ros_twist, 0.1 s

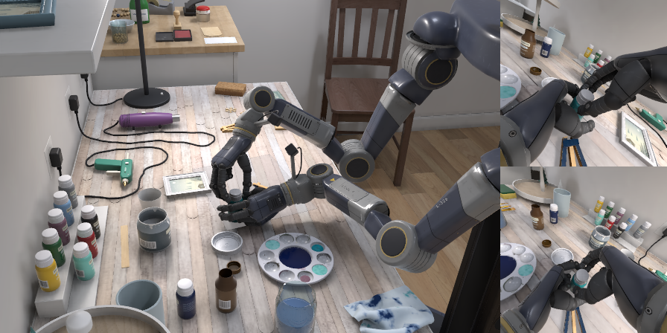R 558 -138 76, -11 34 -94, 91 41 4, 38, tips 16 20 124, 23 74 126, 6 72 125, -10 41 61, -22 40 56. L 573 -148 35, 77 -50 -41, -57 -81 -9, 45, tips 16 -18 124, 22 -76 125, 6 -80 125, -10 -41 63, -21 -40 55. Camera 693 847 768, -14 -84 -53, -99 16 2

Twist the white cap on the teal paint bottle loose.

right_twist: {linear: {x: 0.000, y: 0.000, z: 0.000}, angular: {x: 0.00, y: 0.00, z: 0.00}}
right_gripper: {position: 0.038}
right_thumb: {thumb_x: 0.000, thumb_y: 0.000, thumb_z: 0.000}
right_index: {index_x: 0.000, index_y: 0.000, index_z: 0.000}
right_middle: {middle_x: 0.000, middle_y: 0.000, middle_z: 0.000}
right_ring: {ring_x: 0.000, ring_y: 0.001, ring_z: 0.022}
right_little: {little_x: 0.003, little_y: 0.003, little_z: 0.018}
left_twist: {linear: {x: 0.000, y: 0.000, z: 0.000}, angular: {x: 0.00, y: 0.00, z: 0.00}}
left_gripper: {position: 0.044}
left_thumb: {thumb_x: 0.000, thumb_y: 0.000, thumb_z: 0.000}
left_index: {index_x: 0.000, index_y: 0.000, index_z: 0.000}
left_middle: {middle_x: 0.000, middle_y: 0.000, middle_z: 0.000}
left_ring: {ring_x: 0.006, ring_y: 0.005, ring_z: 0.018}
left_little: {little_x: 0.002, little_y: 0.004, little_z: 0.010}
